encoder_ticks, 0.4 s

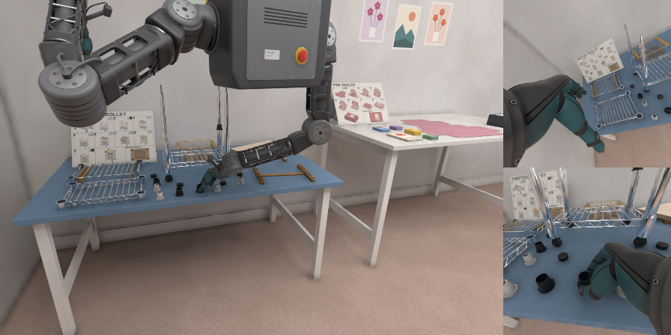R joints -5 9 -63 84 -53 -48 129, 321 96 19, 26 55 -79, 91 -42 1, 12, tips 15 27 124, 15 65 125, 7 43 66, -10 41 58. L joints -39 49 76 142 81 -94 11, 295 458 500, 0 0 -100, -100 0 0, 96, tips 15 12 123, 21 -106 124, 4 -106 125, -13 -107 122. Torso joints 365. Base. Camera -744 535 529, 78 -52 -34, -55 -84 2
1991,2151,1330,3000,1449,1497,3512,12,15,27,124,15,65,125,7,43,66,-10,41,58,1599,2604,2908,3661,2972,974,2176,96,15,12,123,21,-106,124,4,-106,125,-13,-107,122,365,0,0,2048

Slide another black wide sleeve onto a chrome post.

1980,2168,1337,3080,1489,1463,3446,0,16,39,121,17,54,122,7,43,64,-10,42,56,1599,2603,2908,3661,2972,974,2177,96,15,12,123,21,-106,124,4,-106,125,-13,-107,122,366,0,0,2048
